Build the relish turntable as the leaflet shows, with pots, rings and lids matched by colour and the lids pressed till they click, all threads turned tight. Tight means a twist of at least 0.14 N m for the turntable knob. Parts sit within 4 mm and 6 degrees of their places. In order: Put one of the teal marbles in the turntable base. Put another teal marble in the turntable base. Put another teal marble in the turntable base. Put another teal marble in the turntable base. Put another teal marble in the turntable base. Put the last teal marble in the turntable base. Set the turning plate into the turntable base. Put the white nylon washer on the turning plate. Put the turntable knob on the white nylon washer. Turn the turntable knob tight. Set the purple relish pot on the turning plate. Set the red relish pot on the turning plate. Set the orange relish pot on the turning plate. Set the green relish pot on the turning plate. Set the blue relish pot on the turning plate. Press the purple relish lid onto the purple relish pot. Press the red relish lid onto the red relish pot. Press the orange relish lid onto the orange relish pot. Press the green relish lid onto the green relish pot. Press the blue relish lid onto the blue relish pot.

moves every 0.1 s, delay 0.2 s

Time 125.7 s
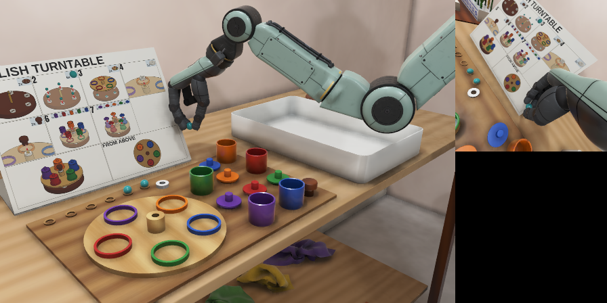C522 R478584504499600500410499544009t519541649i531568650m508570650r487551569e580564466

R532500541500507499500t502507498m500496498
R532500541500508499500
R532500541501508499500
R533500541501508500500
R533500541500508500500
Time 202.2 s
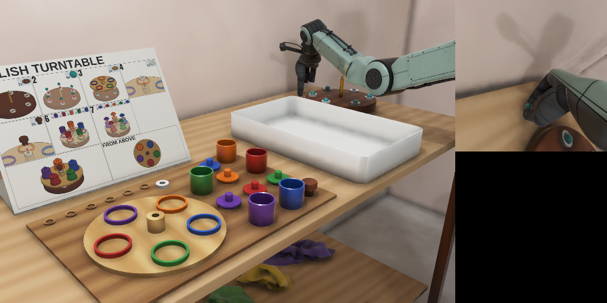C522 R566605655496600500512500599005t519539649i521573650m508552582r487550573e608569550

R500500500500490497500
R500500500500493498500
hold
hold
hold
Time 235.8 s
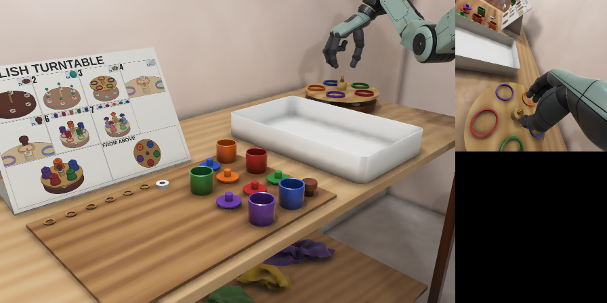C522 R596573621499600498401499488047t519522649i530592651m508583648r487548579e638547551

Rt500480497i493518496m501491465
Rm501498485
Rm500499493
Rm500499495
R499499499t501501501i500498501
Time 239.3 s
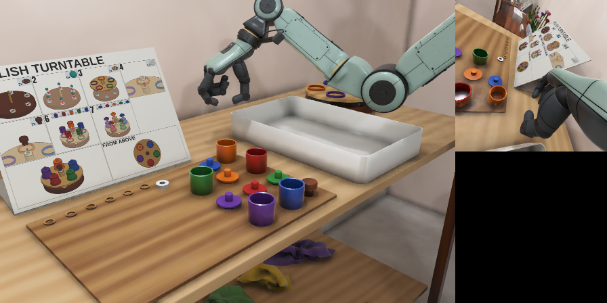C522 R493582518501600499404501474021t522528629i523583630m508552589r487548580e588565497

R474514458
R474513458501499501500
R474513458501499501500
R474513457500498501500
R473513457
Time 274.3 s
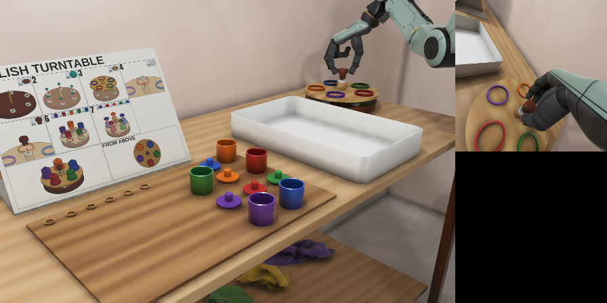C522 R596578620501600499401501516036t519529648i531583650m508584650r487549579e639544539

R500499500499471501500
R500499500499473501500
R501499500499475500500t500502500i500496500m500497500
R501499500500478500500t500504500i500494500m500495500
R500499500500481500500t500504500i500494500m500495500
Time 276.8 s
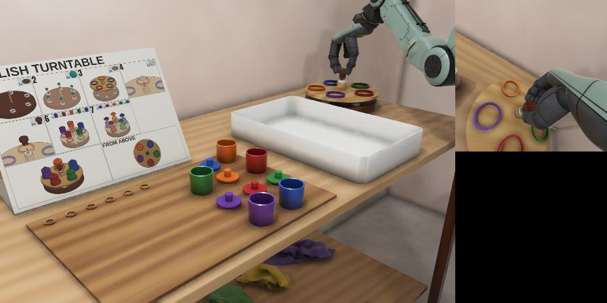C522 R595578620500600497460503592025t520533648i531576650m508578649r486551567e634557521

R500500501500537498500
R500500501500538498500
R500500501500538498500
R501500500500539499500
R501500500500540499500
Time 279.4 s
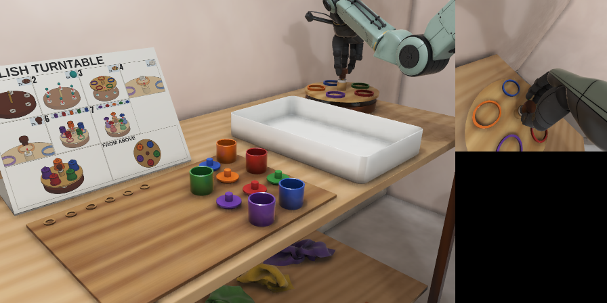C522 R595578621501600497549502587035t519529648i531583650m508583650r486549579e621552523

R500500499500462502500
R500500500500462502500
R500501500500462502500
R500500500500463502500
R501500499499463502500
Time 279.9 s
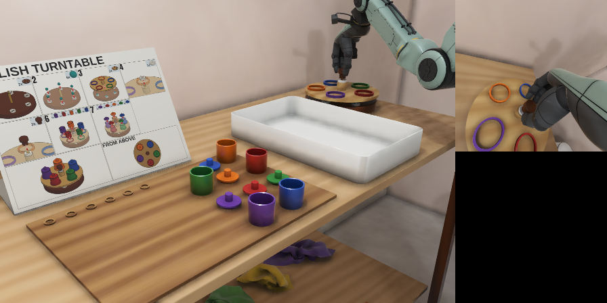C522 R595578620501600498478502597035t519529648i531583650m508583650r486549579e632557520

R501500500499462502500
R501499500500462502500
R501500500499462502500
R500500500499461502500
R500499500499461502500
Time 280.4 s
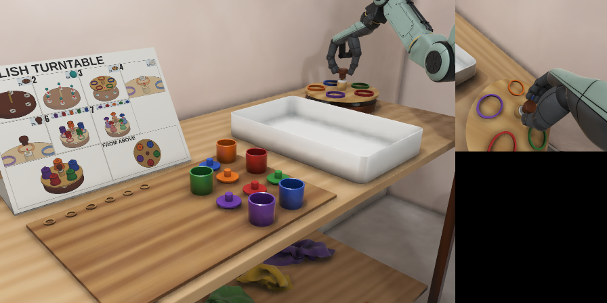C522 R595579620501600498418502558035t519529648i531583650m508583650r486549579e638552529

R501499500499462501500
R501499500499463501500
R501499500499466502500
R501499500499470501500
R500499500499472501500
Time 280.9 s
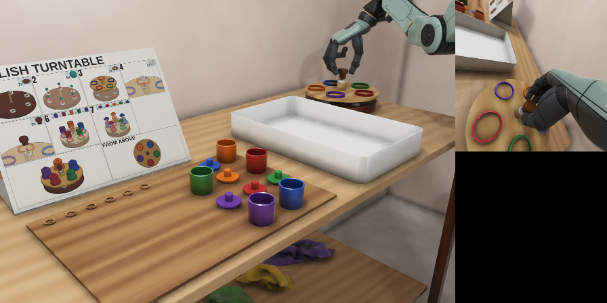C522 R595579620501600498400501496035t519529648i531583650m508583650r486549579e639540542

R500499500499475500500t500503500i500496500m500497500
R500499500500478500500t500504500i500495500m500496500
R500499500500482500500t500504500i500495500m500496500
R500499500500489500500t500504500i499495500m500496500
R500499500500495500500t500501500i499499500m501500500
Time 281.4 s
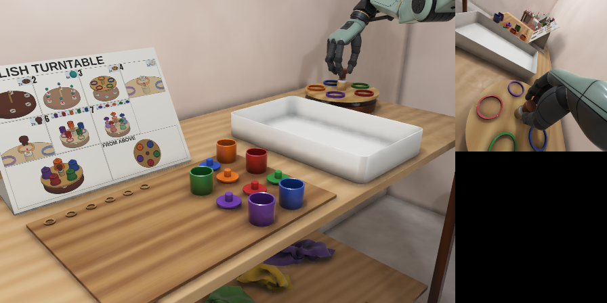C522 R596579620500600498415499447028t520532649i531578650m508580650r486549579e634517558

R500500500500500500500t500505499i499498499m500498499r500500499
R500500500500506500500t501510497i499496498m500496498r500500496
R500500500500513500500t501512497i500495498m500495498
R500500500500519499500t501512497i500494499m500494498r500500497
R500499500500523499500r500500497
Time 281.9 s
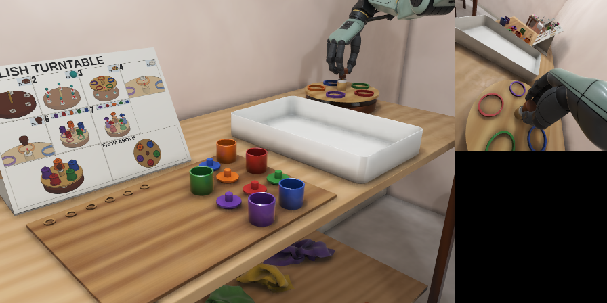C522 R596579620500600497413499452026t520533648i531577649m508579649r486549576e635520556

R499499499501526500500r500500497
R499500499501528500500r500501497
R500500500500530499500r500501497
R500500500500534499500
R499500500500537499500r500501497
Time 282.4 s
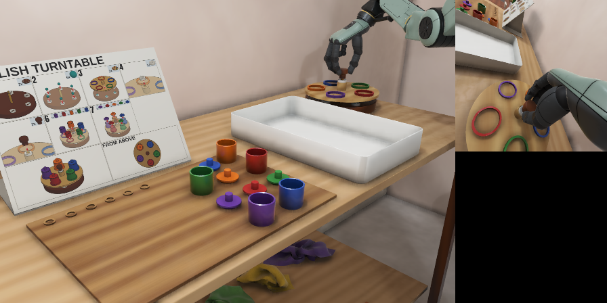C522 R596578620501600497400501501025t520534648i531576650m508579649r486550571e639539543

R499500500500538499500
R500500500501539499500
R500500500501539499500r500501498
R499500500500538499500
R500500501500537499500
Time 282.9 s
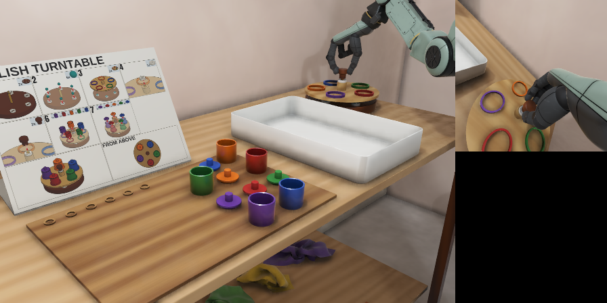C522 R595578620500600498422501562025t520534648i531576650m508579649r486551568e638552530

R500500501500537498500
R500500501500537498500
R500500501500538498500
R500500500500538498500
R500500500500538498500
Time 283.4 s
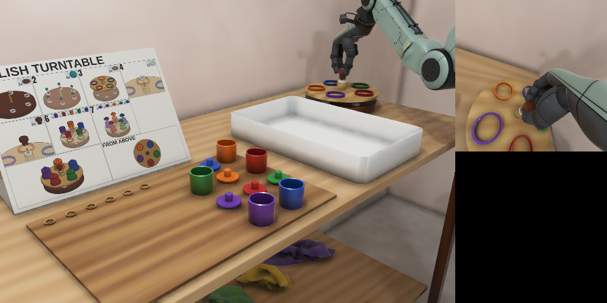C522 R595578620500600498483502598025t520533648i531576650m508579649r486552567e632557520

R500500501500538498500
R501500501500538498500
R501500501500539498500
R501500501499541499500
R501500501499537499500
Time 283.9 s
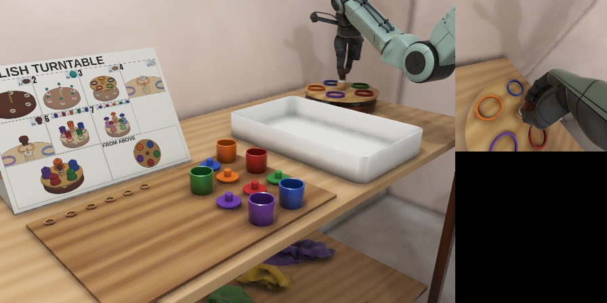C522 R595579621500600498560501580025t520533648i531576650m508578649r486552567e619551524

R501500500500529498500
R501500500500520499500t500506498i499498499m500498499
R501500500499510500500t501500500i500501500m500501500
R501500500499504500500
Rt501500500i500501500m500501500
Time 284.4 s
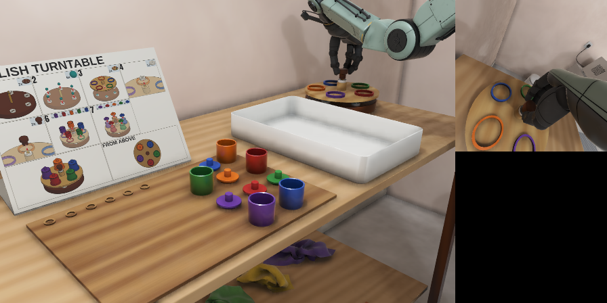C522 R595579621500600498591501543027t520532648i531576650m508579649r486552567e612540533

Rt500500499i500501500m500501500
Rt500499500i500502500m500502500
Rt500497500i500504500m500503500
R500500500500499500500i500503500
R500500500500497500500
R499500500500492500500t499500500i500503500r500498505
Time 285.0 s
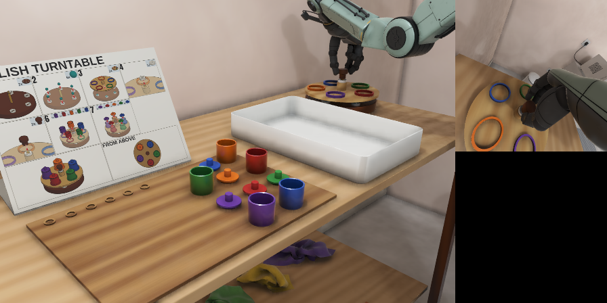C522 R596579621500600497591501542034t520528648i531581650m508582649r486552567e612540533

R499500499500484500500m500501500r500497508
R500500499500475501500r500498509
R500500499500466501500r500499507
R500500499500461501500i499500500
R500500499500460502500r500500503
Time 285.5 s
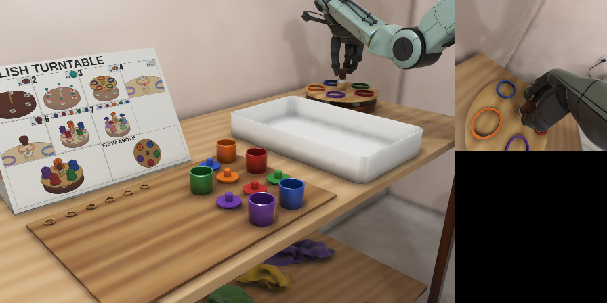C522 R595579621501600497568501573036t519528648i531583650m508584649r486549577e617549526

R500500500500461502500
R500500500500462502500
R500500499500462502500
R501500499500462502500
R501500500500463502500
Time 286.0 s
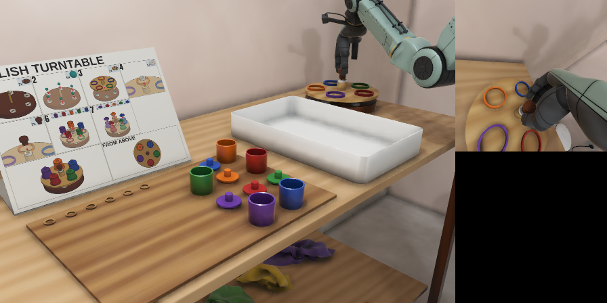C522 R595578620501600497499503600036t519528648i530583650m508584649r486549580e629557520

R500500500500463502500
R500500500500463502500
R501500500499463502500
R501500500499462502500
R501500500499461502500
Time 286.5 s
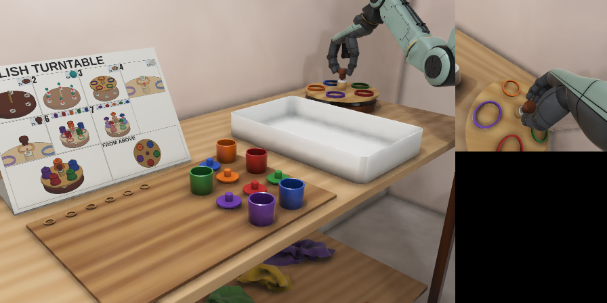C522 R595579620501600498433502575036t519528648i530583650m508584649r486549580e637555525

R501500500499461502500
R500500500499462501500
R501499500499462501500
R501499499498464501500
R501499499498469501500
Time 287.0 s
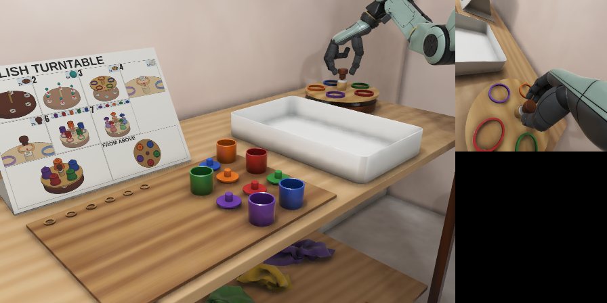C522 R595579620501600499400501510036t519528648i530583650m508584649r486549580e639542541

R500499500499472501500
R500499500500473501500t500501500i500499500m500499500
R500499500500476501500t500505500i500496500m500496500
R500499500500479500500t500504500
R500499501500485500500t500504500i500496500m500496500
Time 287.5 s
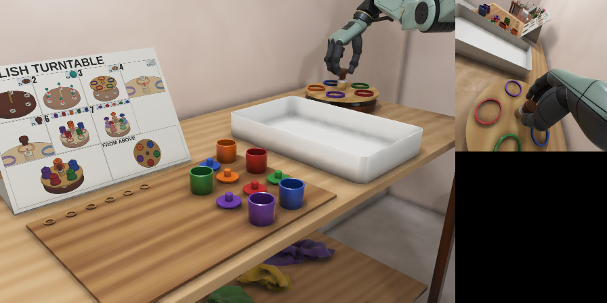C522 R596579620500600498410499456033t519530648i530582650m508582649r486549580e636523554

R500499500500492500500t500504500i500496500m500496500
R500499499500499500500t500499500i500496500m500501500
R500499500500503499500t500502500i500499500m500499500
R500500500500510499500t500508498i500499499m500497499r500500497
R500500500500517500500t501509498i500499499m500496499r500500496
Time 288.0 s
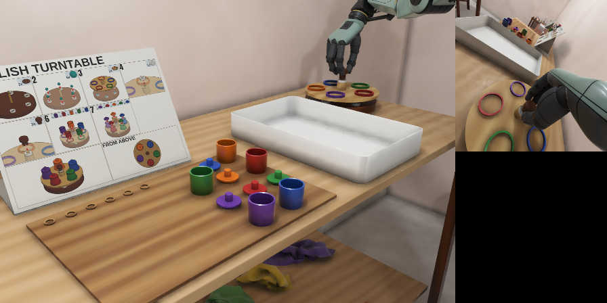C522 R596579620500600498416499445028t519531649i530577650m508580650r486549580e634516558

R500501499500522500500t501509498i500497499
R500500499500525500500t501509498m499495498r500500497
R499500499500527500500t501510498i499496499r500500497
R499501500500529499500i499496499m500494498r500500497
R499500500500533499500t502512497i499495499m500493498r500501497
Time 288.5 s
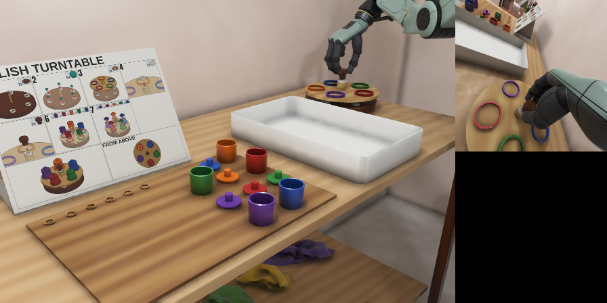C522 R596579620500600498401500485025t519534648i531577649m508579649r486549574e638535547

R499500500500536499500r500501497
R499501500501537499500r500501497
R499501500501538499500
R500501500500539499500m500494498r500501497
R500501500500538499500
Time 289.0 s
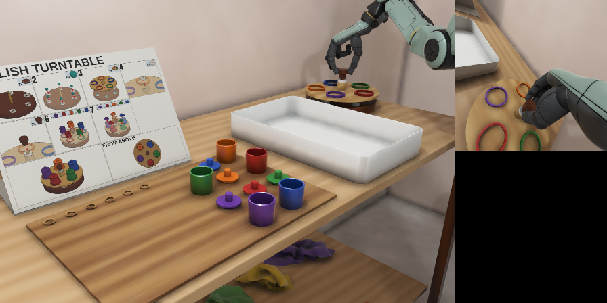C522 R595578620500600498414501551025t520534648i531577650m508578649r486550570e639551531

R499501500500537498500
R499501500500537498500
R500501500500538498500
R500501501500537498500
R500501501500537498500
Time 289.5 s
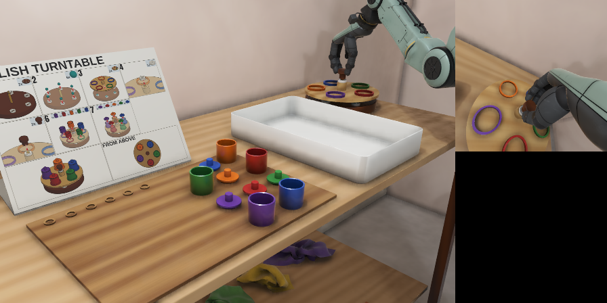C522 R595579620500600497463502593025t520534648i531577650m508578649r486551568e635557522

R500501501500538498500
R500501501500538498500
R500501501500538498500
R500501501500539498500
R500501501499540498500
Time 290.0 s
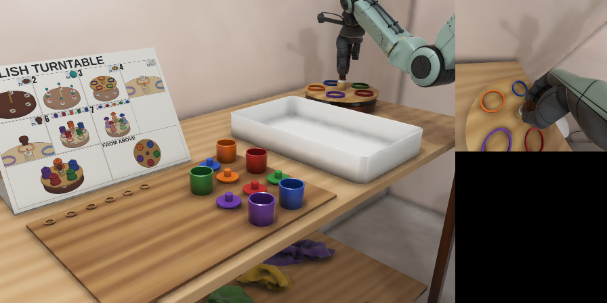C522 R595579620500600498541502591025t520533648i531576649m508578649r486551567e623554521

R501501501499539499500
R501501500499532499500
R501500500499524499500t500509498i500497499m500496499r500501500
R501500500499514499500t500503500i500499500m500499500r500501500
R501500500499507499500t500499500i500501500m500501500r500499500
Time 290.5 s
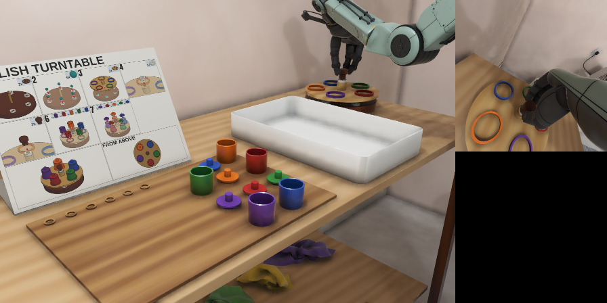C522 R595579621500600498588501548025t520533648i531576649m508578649r486551567e613542531

Rr500499500
R500501500500500500500i500501500m500501500
Rt500500499i500502500m500502500
Rt500497500i500504500m500504500
hold
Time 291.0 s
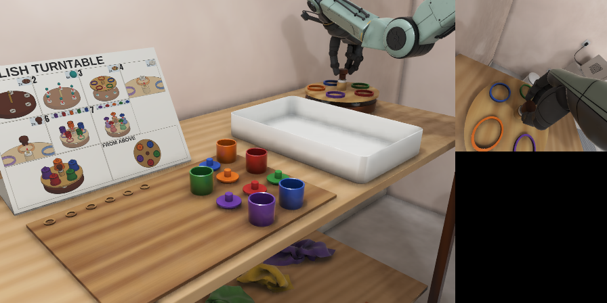C522 R595579621501600498591500542029t520531649i531578650m508579650r486551567e612540533

R500500500500499500500
R500500500500497500500t500499500i500502500r500499505
R500499500500492500500t500501500r500498507
R500500500500484501500i500502500m500501500r500498508
R500500499500475501500r500499507
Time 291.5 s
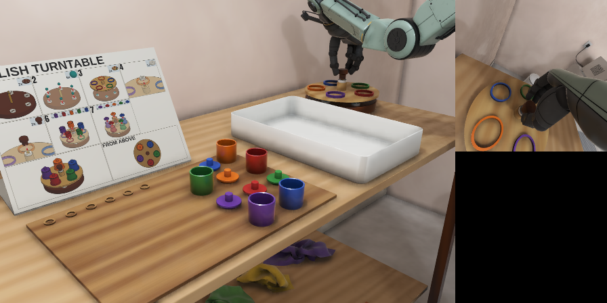C522 R595579621501600498589500545035t519528649i531582650m508583650r486550570e612541532

R500500499500466501500
R500500499500461501500r500500503
R500500499500460501500t500499500
R500500500500461502500
R500500500500462502500
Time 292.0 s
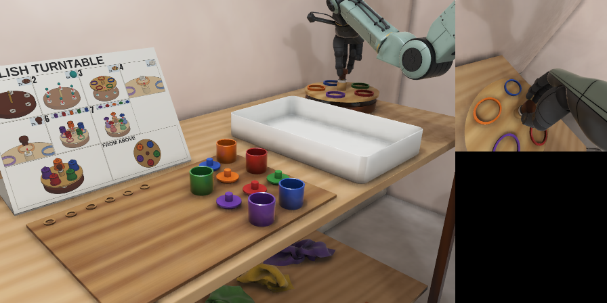C522 R595579620501600497542502591036t520529649i531584650m508584650r486548579e622554522

R500501499500462502500
R500500499500463502500
R501500500500463502500
R501500500500463502500
R500500500500463502500
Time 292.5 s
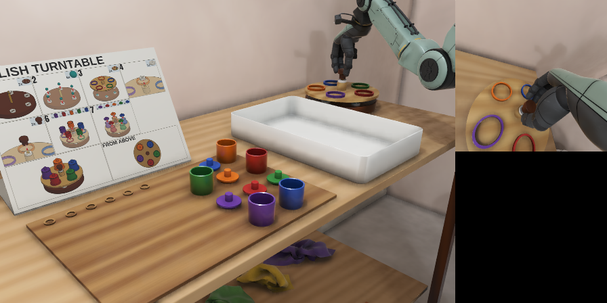C522 R595579620501600498470503595036t519528649i531584650m508584650r486548580e633557520

R500500500499463502500
R501500500499462502500
R501500500499461502500
R501500500499461502500
R501499500499462501500
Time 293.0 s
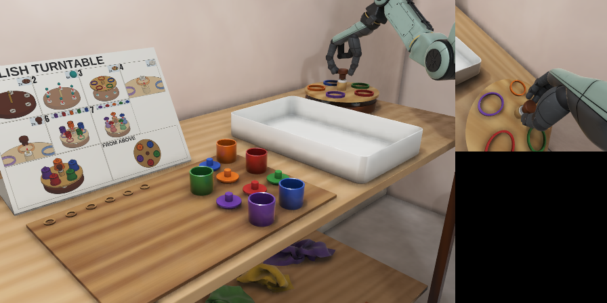C522 R595579620501600499414502551036t519528649i531584650m508584650r486548580e638551530

R501499500499463501500
R500499500499465501500
R500499500499468501500
R501499500499471501500
R501499500499474501500t500502500m500499500
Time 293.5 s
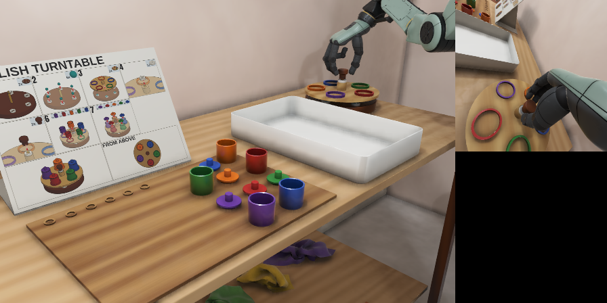C522 R596579620501600499400501491036t519528649i531584650m508584650r486548580e638539544

R500499500499476500500t500505500i500496500m500495500
R500499500500479500500i500493500
R500499500500485500500t500504500i500496500m500495500
R500499500500492500500t500499500i500496500m499500500
R500499500500499500500t500501500i499500500m500499500
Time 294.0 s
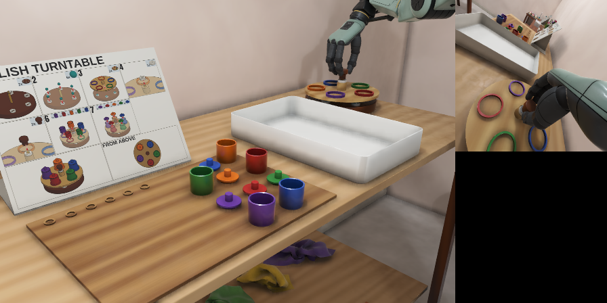C522 R596579620500600498416499445028t520532649i531578650m508580650r486548580e634516558

R500500500500503500500t500507499i499498500m500497499r500500499
R500500500500510500500t500510497i499498499m500496498r500500496
R500500500500517499500t500509498i500497499
R500500499500522499500t501510498i500495499m500494499r500500496
R499500499500525500500t501510498m500494499r500500497
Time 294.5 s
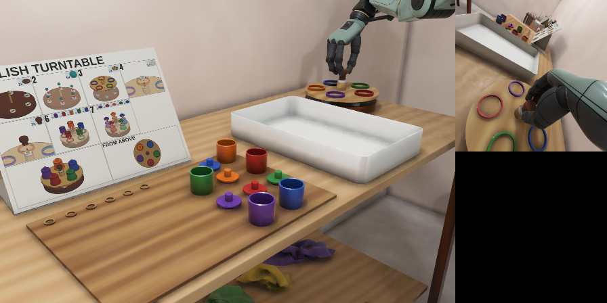C522 R596579620501600497410499456026t519534648i530578649m508579649r486548576e635523555

R499500499501527500500t501512497i499494499m500493498r500500497
R500500500500529499500t502513497r500501497
R500501500500532499500r500501497
R499501500500536499500r500501497
R499500500500538499500r500501497
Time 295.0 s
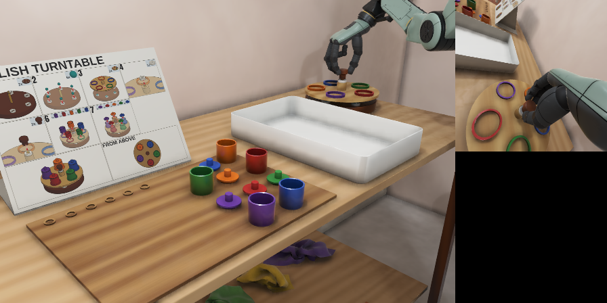C522 R595579620500600497400501509025t520534649i531577650m508579650r486549571e639542541

R499501500501538499500
R499501500501538499500
R500501500500538499500r500502499
R500501500500537498500
R500501500500537498500
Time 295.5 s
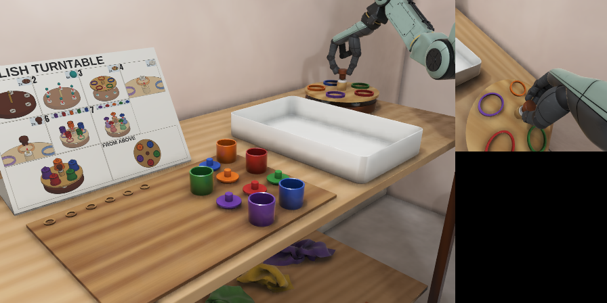C522 R595579620499600497433501574025t520534649i531577650m508578650r486551568e637555525

R500501500500537498500
R500501501500537498500
R500501501500538498500
R500501501500538498500
R500501501500537498500
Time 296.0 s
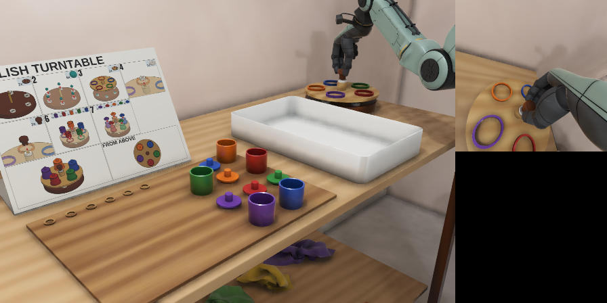C522 R595579620500600498491502600025t520533649i531577650m508578650r486552568e631558519

R500501501500538498500
R500501501499539499500
R501501501499540499500
R501501501500539498500
R501500500500532498500
